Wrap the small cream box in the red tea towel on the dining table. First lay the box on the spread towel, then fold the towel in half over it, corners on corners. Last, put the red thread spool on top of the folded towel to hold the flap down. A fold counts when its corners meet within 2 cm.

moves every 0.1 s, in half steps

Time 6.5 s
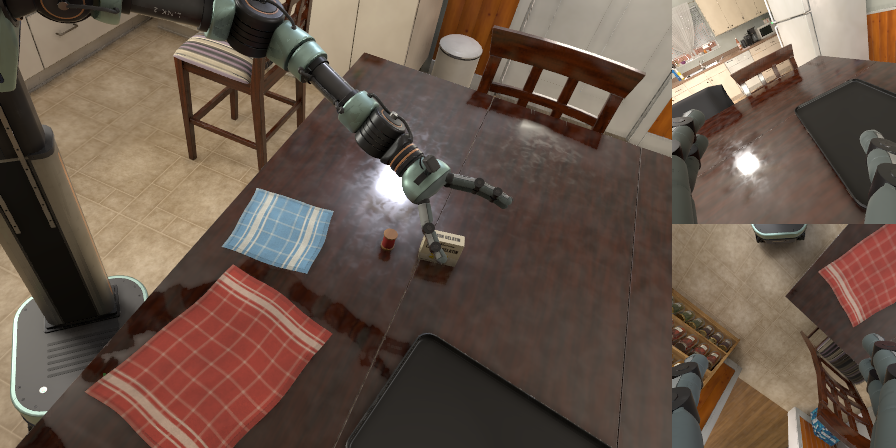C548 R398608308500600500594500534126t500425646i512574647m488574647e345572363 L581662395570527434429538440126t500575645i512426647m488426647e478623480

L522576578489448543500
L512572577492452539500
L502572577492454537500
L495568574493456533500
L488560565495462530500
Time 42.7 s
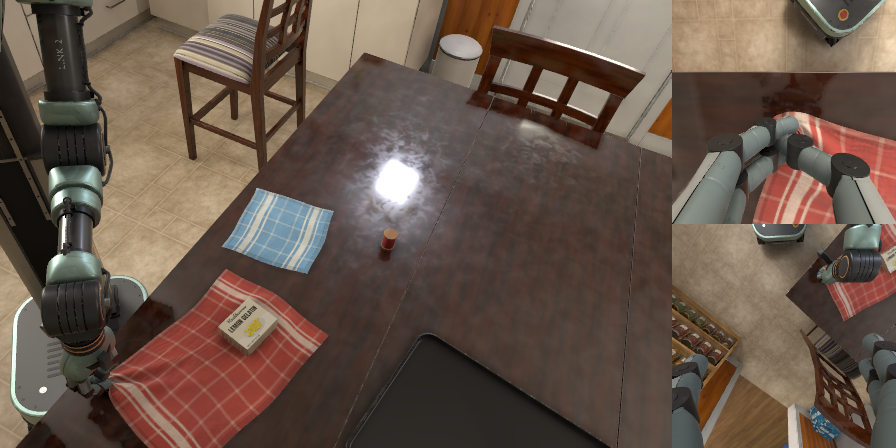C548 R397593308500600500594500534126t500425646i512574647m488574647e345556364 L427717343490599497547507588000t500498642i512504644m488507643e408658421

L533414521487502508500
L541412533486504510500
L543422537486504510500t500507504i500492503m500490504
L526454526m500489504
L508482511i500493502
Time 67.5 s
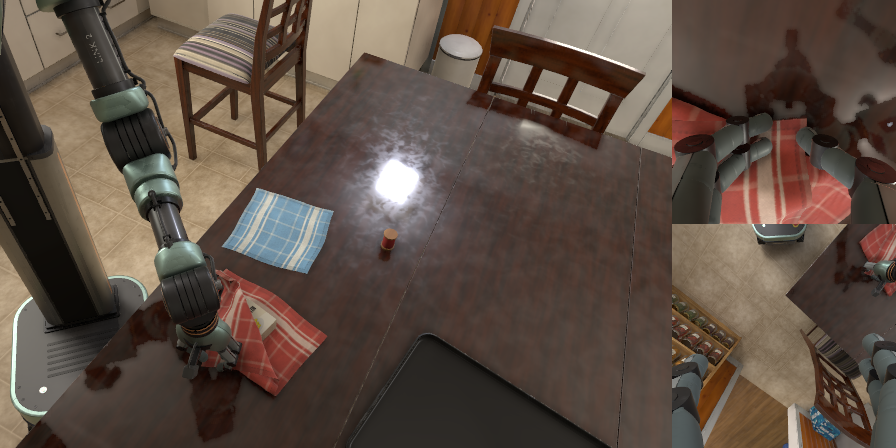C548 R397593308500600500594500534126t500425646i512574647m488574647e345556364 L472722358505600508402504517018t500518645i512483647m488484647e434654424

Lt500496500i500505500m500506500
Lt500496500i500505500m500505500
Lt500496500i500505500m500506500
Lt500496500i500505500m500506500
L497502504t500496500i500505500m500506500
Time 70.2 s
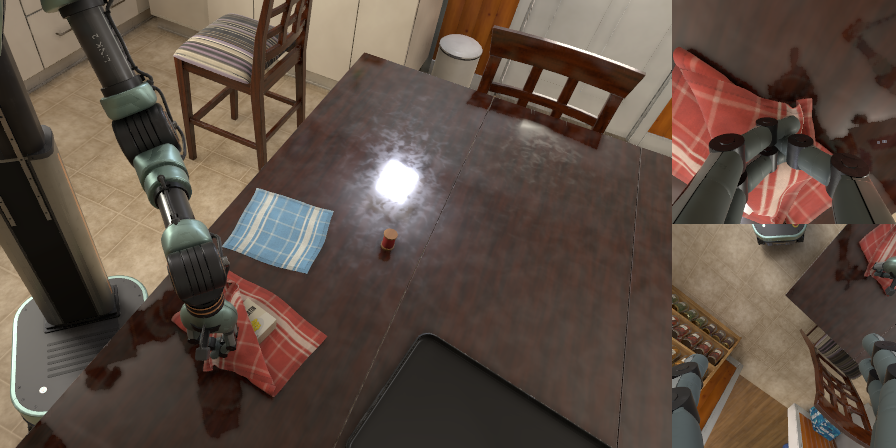C548 R398593308500600500594500534126t500425646i512574647m488574647e345556364 L475712359506600499400506498000t500499642i512505644m488506644e437655432

L534448515486470500500
L525466510490480500500t500506503i500491502m500490503
L507486505
Lt500506503i500492502
hold
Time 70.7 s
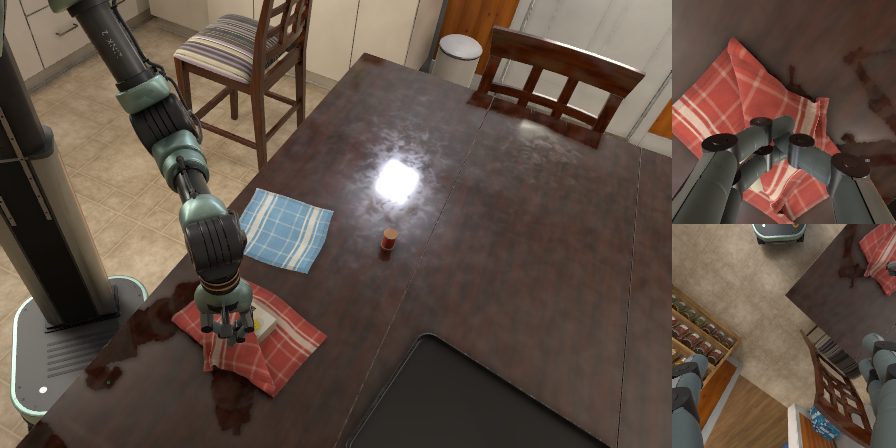C548 R398593308500600500594500534126t500425646i512574647m488574647e344556364 L480706361507600493401505484000t500499643i512500645m488501645e442654437

Lt500503501i500497501m500497501
Lt500505501i500496501m500496501
Lt500506502i500495502m500494502
L500498502
Lt500506501m500494502
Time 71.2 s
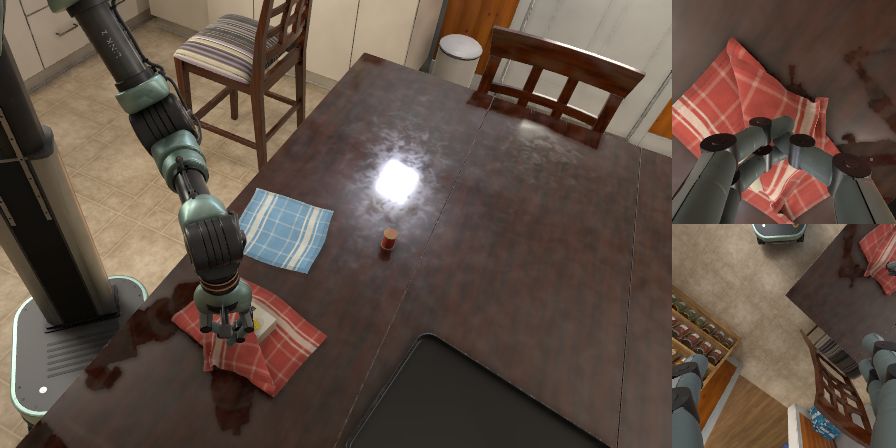C548 R398593308500600500594500534126t500425646i512574647m488574647e345556364 L480706361507600493401505484000t500500642i512500644m488501644e442654437

hold
hold
L488504498504512499500
L479514495510522500500t500511503i500489503m500488504
L473520492514528500500t500520503i500480503m500479504
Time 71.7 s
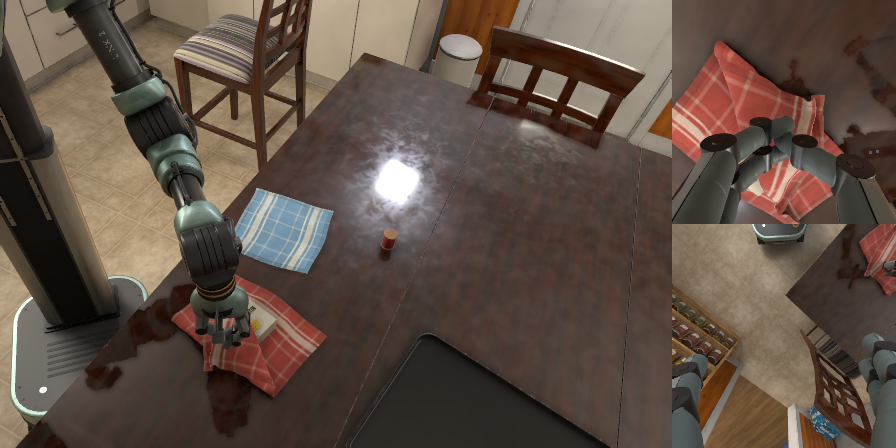C548 R398593308500600500594500534126t500425646i512574647m488574647e345556364 L478708360506600497400506494000t500501641i512500644m488501644e441655435

L471522491516530502500t500526503i500477503m500473504
L473522494516530502500t500526504i500476504
L474526496514528500500t500512501
L484530498508518499500i500495500m500496500
L490534500504508501500t500499500
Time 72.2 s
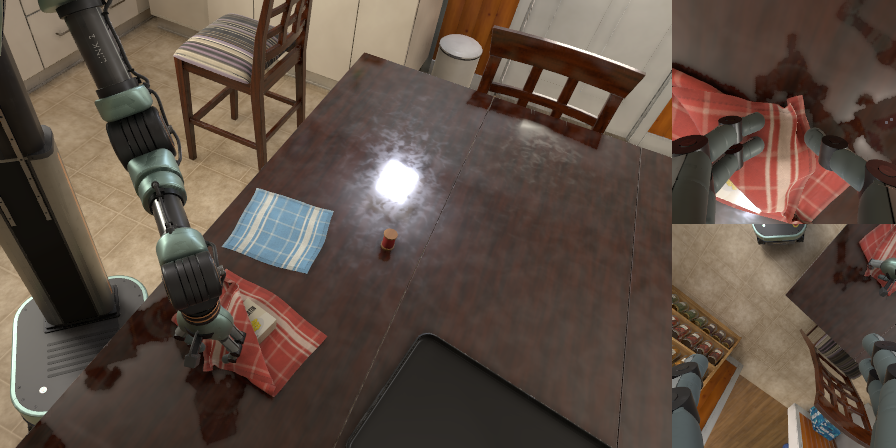C548 R398593308500600500594500534126t500425646i512574647m488574647e345556364 L473715358505600507401504517034t500526645i512476648m488475648e435654427

L496532501502502500500i500501499m500501499
L498528502
L498524502t500498501i500501500m500502500
L498520502i500501500m500501500
L496512501m500501500
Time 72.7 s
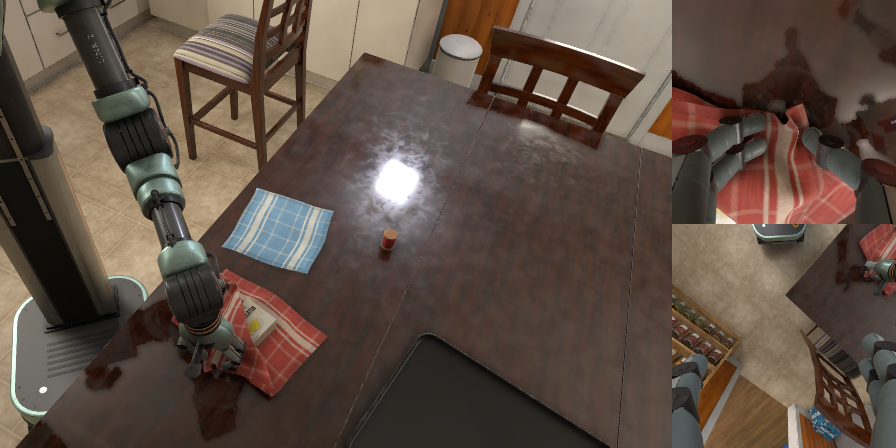C548 R398593308500600500594500534126t500425646i512574647m488574647e345556364 L473722358505600508402504517029t500524645i512477647m488478647e434654425

L496504501t500495499i500506499m500505499
Lt500489496i500511497m500511497
Lt500486495i500513496m500513496
Lt500492498i500508498m500508498
Lt500499501i500503500m500503500
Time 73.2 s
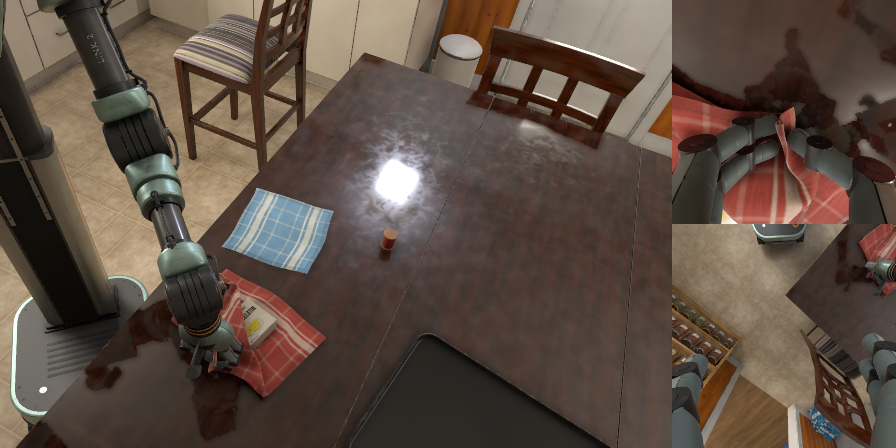C548 R398593308500600500594500534126t500425646i512574647m488574647e345556364 L473723358505600508402504517006t500512642i512489643m488488644e434654425

Lt500503502i500499501m500499501
Lt500503502i500498502
Lt500503502m500499502
Lt500503502i500498502m500498502
Lt500501501i500500501m500501501
Lt500491496i500508498m500508497
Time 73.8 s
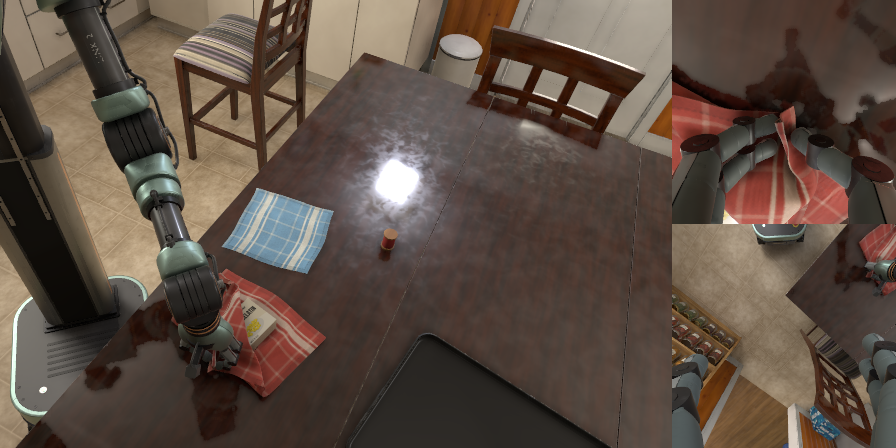C548 R397593308500600500594500534126t500425646i512574647m488574647e345556364 L473722358505600507402504517010t500515644i512488645m488487646e434654425

Lt500480490i500516494m500516493
Lt500475486i500520491m500520490
Lt500481489m500516492
Li500516493
hold
Lm500516493
L500496502500498500500t500481489i500516492
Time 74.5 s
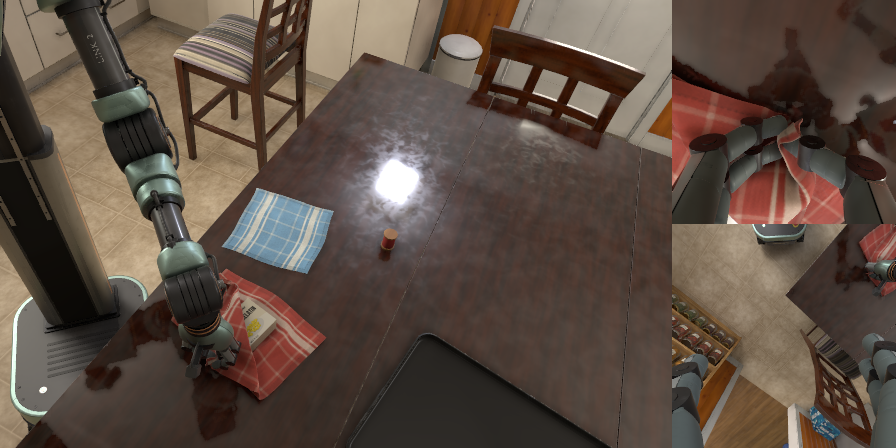C548 R398593308500600500594500534126t500425646i512574647m488574647e345556364 L473723358505600508402504517000t500506641i512495644m488495643e434654425

L501478504494490499500
L507458507490480498500i500516492m500516492
L513442510486474498500i500517492
L521436511484470498500t500480489
L528440513484468498500
